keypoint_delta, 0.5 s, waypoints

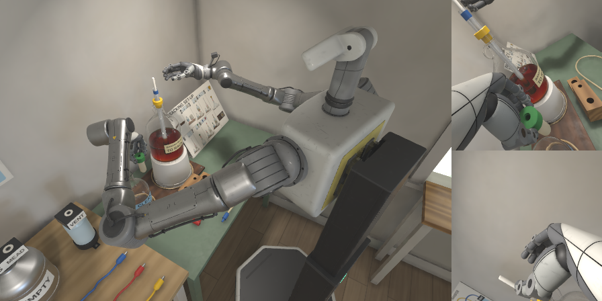R -233 544 1039, -71 0 -70, -70 0 71, 40, tips 14 23 134, 25 78 136, 7 79 135, -11 79 131. L -353 769 783, 3 100 0, -29 1 -96, 34, tips 14 -25 134, 26 -74 136, 7 -75 135, -11 -70 131. Base. Camera 1107, 0 69 73, 100 0 0

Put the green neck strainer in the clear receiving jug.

R500500501504500495497500501t500499500i500499500m500500500r500500500 L442487480497499514490499487t502482496i497512497m500505498r500500500 B500500500
